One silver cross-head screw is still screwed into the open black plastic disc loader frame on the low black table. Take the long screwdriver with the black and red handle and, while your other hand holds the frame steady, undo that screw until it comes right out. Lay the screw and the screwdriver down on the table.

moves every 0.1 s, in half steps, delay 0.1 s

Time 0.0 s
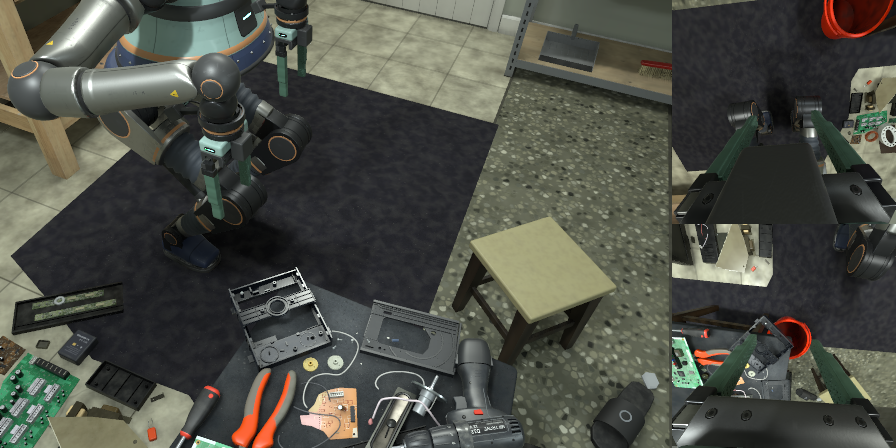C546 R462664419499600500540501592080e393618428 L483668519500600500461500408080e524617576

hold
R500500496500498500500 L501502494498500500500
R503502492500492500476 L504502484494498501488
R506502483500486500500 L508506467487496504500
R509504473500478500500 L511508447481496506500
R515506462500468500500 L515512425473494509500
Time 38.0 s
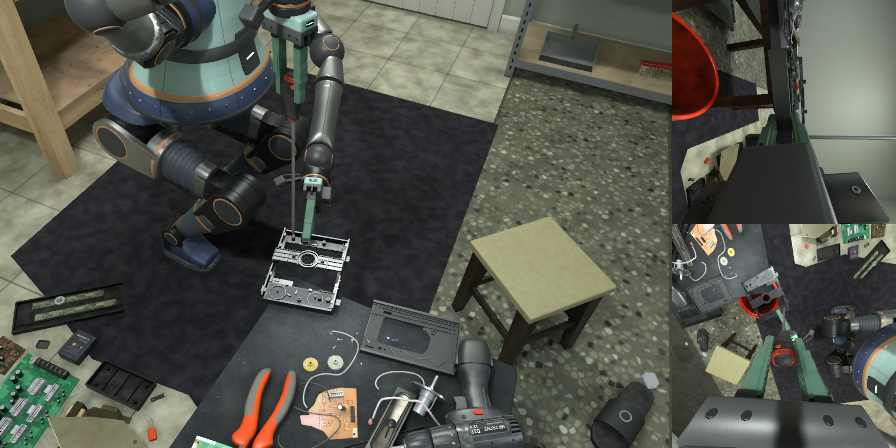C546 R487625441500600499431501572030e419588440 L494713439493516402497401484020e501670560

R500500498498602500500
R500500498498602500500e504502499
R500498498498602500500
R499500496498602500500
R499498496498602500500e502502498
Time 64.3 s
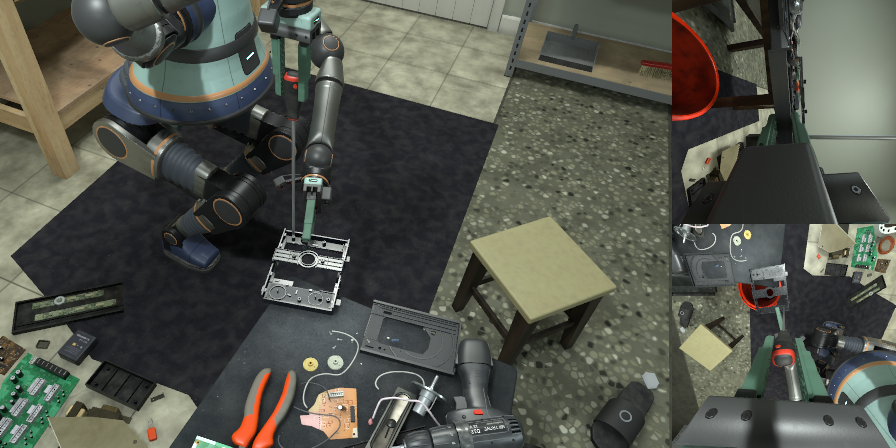C546 R487625442500600499405500530030e422591438 L494714439493516402496401484020e501670560

R498502500500390500500
R498504500500390500500e494504497
R498504498500390500500
R498502498500392500500e497508496
R498504498502390500500
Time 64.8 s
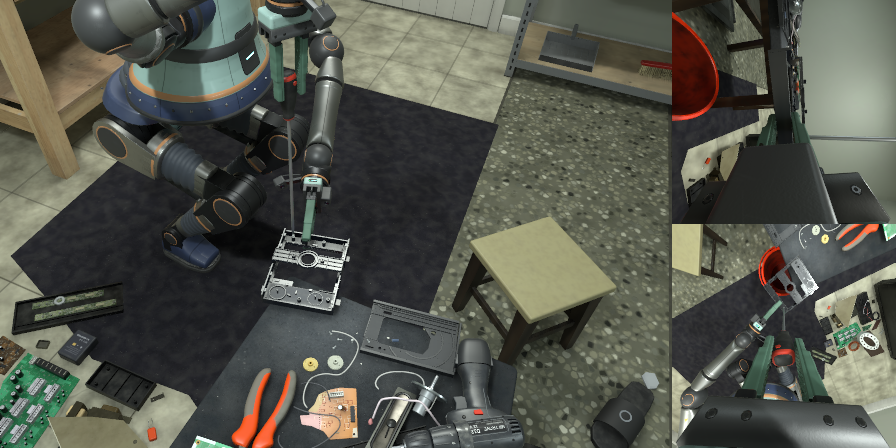C546 R487625441500600499425500434030e422594437 L494714439493516402496401484020e501670560

R498502498502388500500e501514492
R500504498502396500500
R500504498500436498500
hold
hold
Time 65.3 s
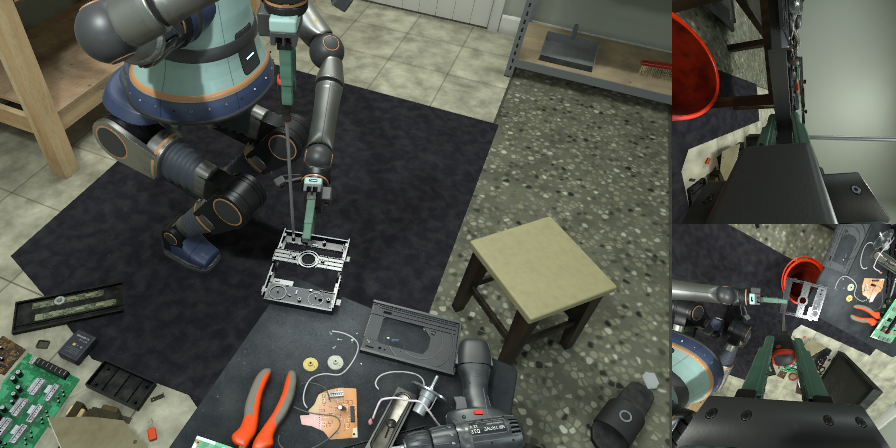C546 R486625441501600500494500400030e422596435 L494714439493516402496401484020e501670560

R500502500500498500500
hold
hold
R502500500
R502498500502504500500
R500498500500524500500
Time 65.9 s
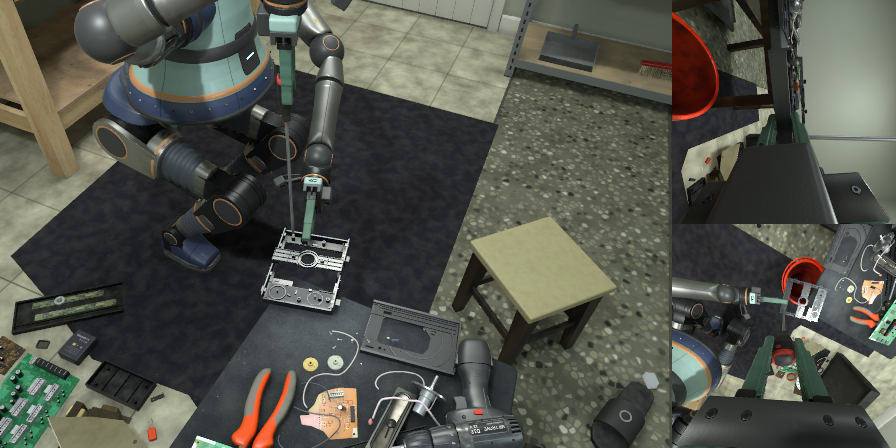C546 R486625441501600500495500400030e422596435 L494713439493516402496401484020e501670560

R500500502500548498500e494492503
R500500502500576498500
R502500502500596500500e495486507
R502500502500604500500
R502500502500606500500e497486508
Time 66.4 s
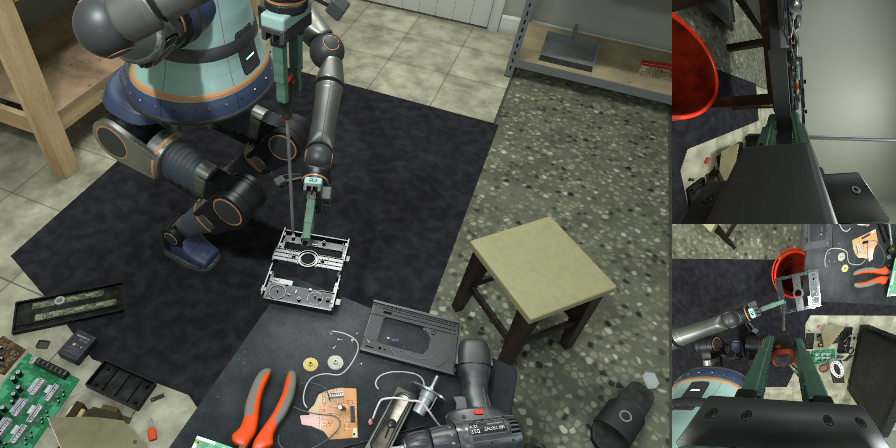C546 R487625441501600499444500417030e422594436 L494713439492516402497401484020e502670560

R502500502500608500500
R502500502500608500500e497486510
R502500500500608500500
R502498500500608500500e499484512
R502500500500608500500
